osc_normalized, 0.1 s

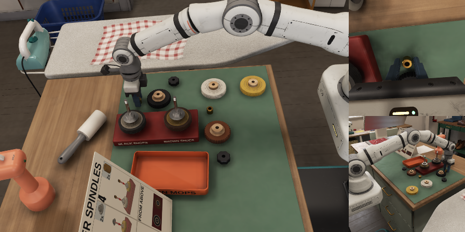R 790 -87 27, 1 -1 -100, 0 -100 1, 30. Base. Camera 542 739 903, 10 -64 -76, -99 -3 -10

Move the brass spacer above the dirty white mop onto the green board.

[0.003, -0.001, 0.014, 0.000, 0.000, 0.000, 0.13, 0.000, 0.000, 0.000]
